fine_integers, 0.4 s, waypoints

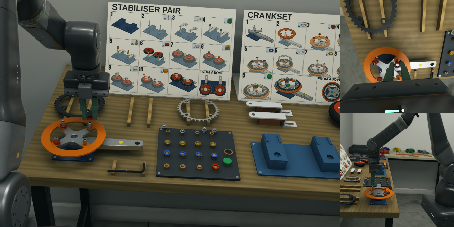R 475 -141 91, 0 0 -100, -11 -99 0, 17. Base. Camera -441 -231 737, 81 -11 -57, -10 -99 5
47521,-14095,9139,-31361,1771,25,1722,0,0,0

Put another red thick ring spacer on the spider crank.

47614,-14011,8764,-31338,1774,-16,1210,18,19,1
